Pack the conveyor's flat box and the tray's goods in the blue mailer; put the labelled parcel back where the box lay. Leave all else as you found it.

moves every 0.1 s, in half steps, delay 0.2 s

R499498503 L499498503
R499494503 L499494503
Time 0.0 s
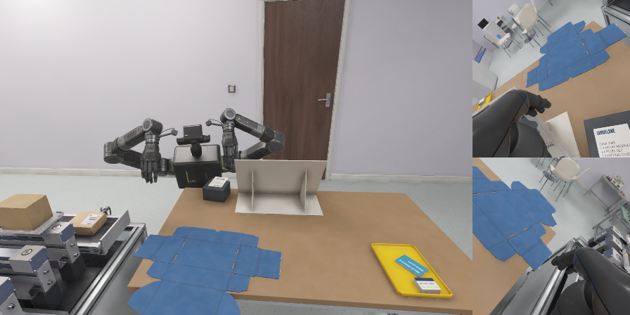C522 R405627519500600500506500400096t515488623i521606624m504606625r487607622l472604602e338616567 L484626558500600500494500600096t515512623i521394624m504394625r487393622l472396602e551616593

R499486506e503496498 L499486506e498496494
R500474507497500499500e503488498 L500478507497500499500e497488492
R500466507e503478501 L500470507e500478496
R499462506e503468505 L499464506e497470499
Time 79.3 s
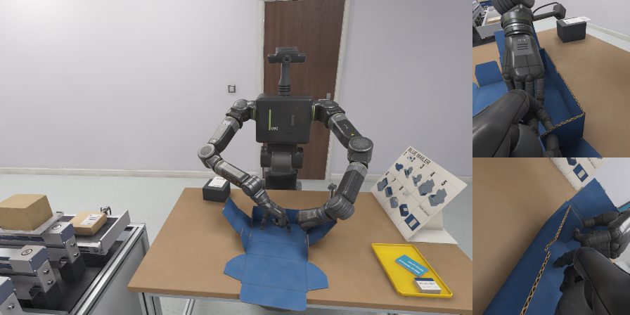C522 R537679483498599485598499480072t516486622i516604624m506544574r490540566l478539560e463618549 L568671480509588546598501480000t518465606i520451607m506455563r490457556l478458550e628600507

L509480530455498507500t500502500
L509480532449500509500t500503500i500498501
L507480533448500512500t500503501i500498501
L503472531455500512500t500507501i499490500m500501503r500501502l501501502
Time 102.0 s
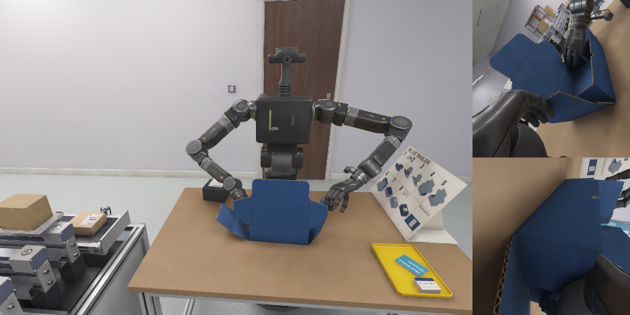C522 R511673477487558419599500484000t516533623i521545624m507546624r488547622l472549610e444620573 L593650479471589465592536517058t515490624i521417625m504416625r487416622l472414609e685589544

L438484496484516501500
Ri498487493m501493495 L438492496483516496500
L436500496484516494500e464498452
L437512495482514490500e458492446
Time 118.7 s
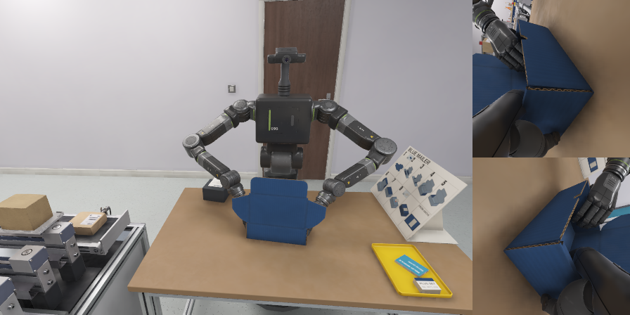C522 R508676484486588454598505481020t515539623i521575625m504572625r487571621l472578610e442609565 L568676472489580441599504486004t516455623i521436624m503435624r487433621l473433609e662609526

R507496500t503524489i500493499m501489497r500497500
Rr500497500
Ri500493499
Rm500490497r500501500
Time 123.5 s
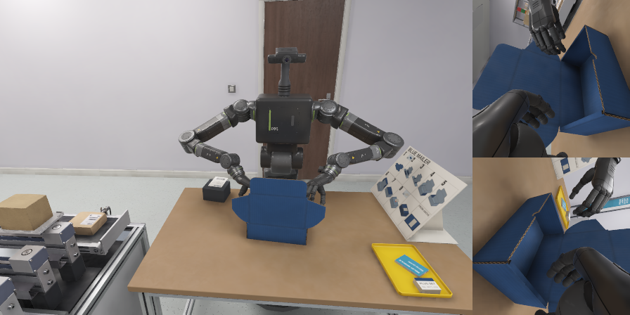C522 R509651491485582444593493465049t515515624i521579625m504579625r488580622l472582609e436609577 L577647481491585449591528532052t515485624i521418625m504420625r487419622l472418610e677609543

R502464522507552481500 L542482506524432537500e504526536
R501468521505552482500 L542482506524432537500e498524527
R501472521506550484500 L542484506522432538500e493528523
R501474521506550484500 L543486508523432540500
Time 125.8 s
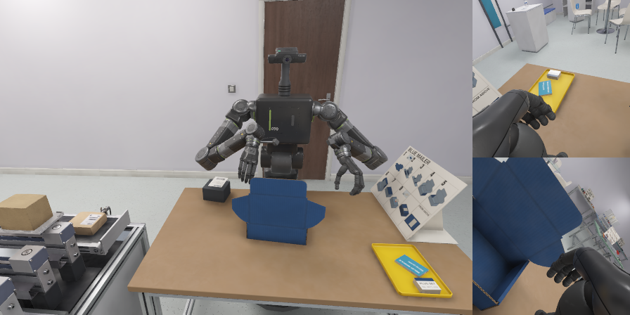C522 R509629508477597487493485401053t515513625i521581625m504580625r488580622l472582609e458626561 L608635487467590472435500576050t515485624i521421625m504421625r487420622l472418610e669628554

Rt501467484i500532485m500537485r500542485l498530485
Rt498481487i500521488m500522489l498530478
Rt500493493m500511493r500514492
Rt500496496r500507495l499510490
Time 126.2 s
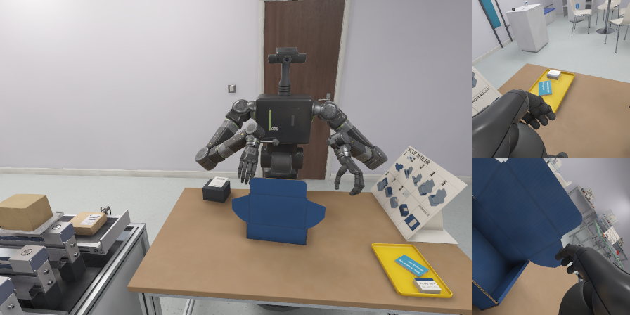C522 R510629508477597487493485401096t516469612i521624611m504623612r487620611l470610598e458626561 L608635487467590472435500576050t515485624i521421625m504421625r487420622l472418610e669628554

Rl500503496
Rt500499499 B499498500
B496493500
B491485501
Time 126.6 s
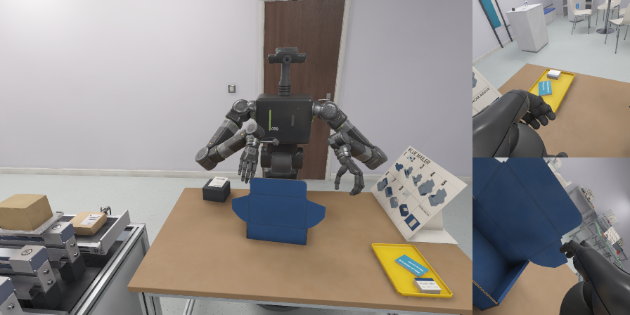C522 R510629508477597487493485401096t515464606i521630607m504630608r487631605l470624585e458626561 L608635487467590472435500576050t515485624i521421625m504421625r487420622l472418610e669628554

B486477502
R491498508 B482469502
B478462502
B474456502
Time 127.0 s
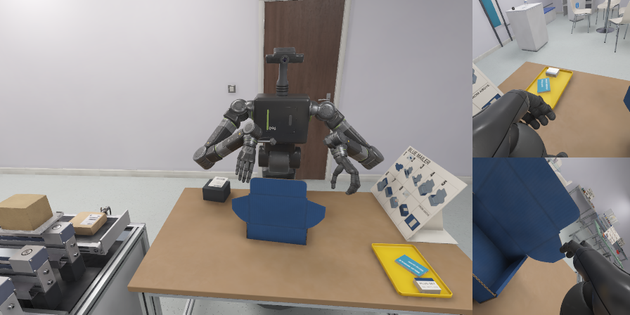C522 R505629511477597487493485401096t515464606i521630607m504630608r487631604l470623586e453626565 L603635491467590472435500576050t515485624i521421625m504421625r487420622l472418610e664628558

B471451503
B469447503
B468445504
B467442504
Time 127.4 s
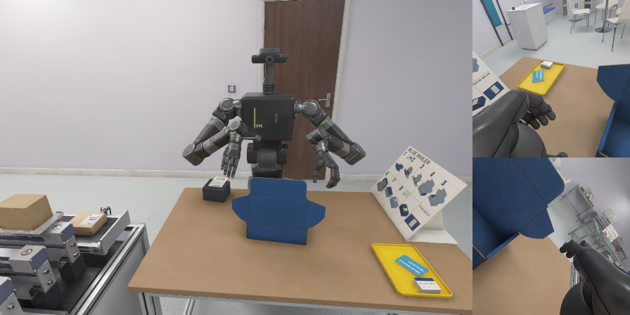C522 R488629526478597487494485401096t515464606i521630607m504630608r487631604l470623586e436626579 L587635506467590471435500576050t515485624i521421625m504421625r487420622l472418610e647628573

B466441504
B466441503
B466443503
B467445503
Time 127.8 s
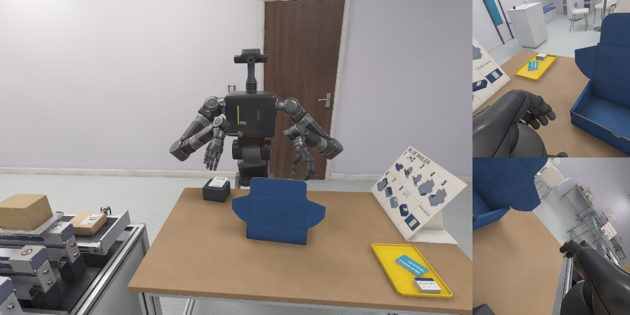C522 R464629546478597486495485401096t515464606i521630607m504630608r487631604l470623586e409626601 L563635528467590471434500575050t515485624i521421625m504421625r487420622l472418610e620628598

B470449503
B473453503
B477459503
B479464502
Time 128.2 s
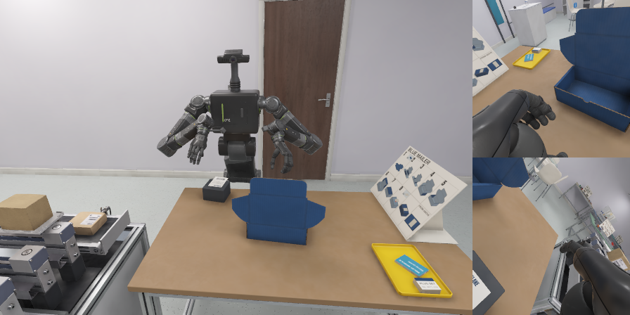C522 R446629562478597486496485401096t515464606i521630607m504630608r487631604l470623586e393626613 L544635545468590470433501574050t515485624i521421625m504421625r487420622l472418610e604628613

B483472502
B488479501
B493487501
B497494500
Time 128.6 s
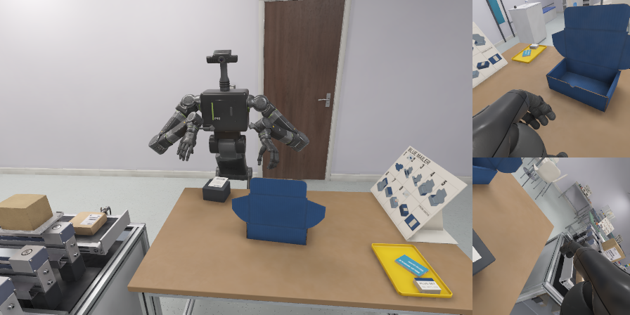C522 R431629573478597486497485401096t515464606i521630607m504630608r487631604l470623586e379626624 L530635557468590470433501574050t515485624i521421625m504421625r487420622l472418610e590628625

B500494500
B501486501
B501475502
R488500503501500497500 B501465502
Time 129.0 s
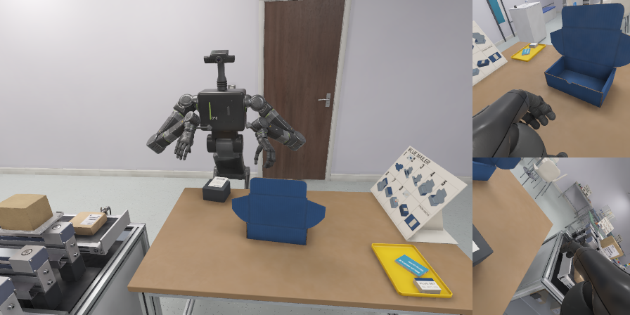C522 R429629575478597486497485401096t515464606i521630607m504630608r487631604l470623586e375626626 L528635559468590470432500574050t515485624i521421625m504421625r487420622l472418610e586628628

B501456503
B501448503
B502443504
B502439504
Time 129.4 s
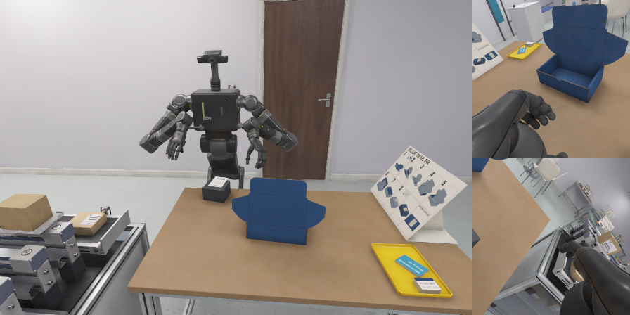C522 R412629577479597486498485401096t515464606i521630607m504630608r487631604l470623586e354626629 L511635561468590470432500573050t515485624i521421625m504421625r487420622l472418610e566628630

B502437504
B502437504
B502439504
B502443503
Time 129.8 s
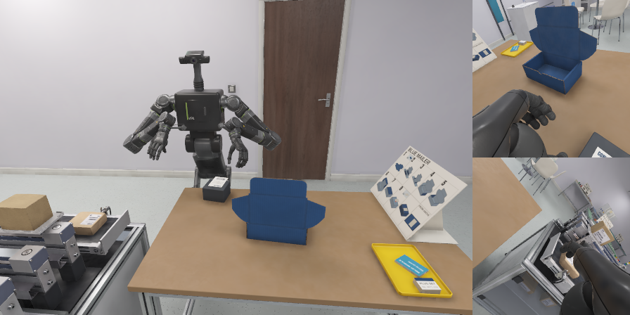C522 R390629579479597486499485401096t515464606i521630607m504630608r487631604l470623586e335626629 L489635564468590470431500573050t515485624i521421625m504421625r487420622l472418610e546628634

B502447503
B502454503
B501462503
B501471502
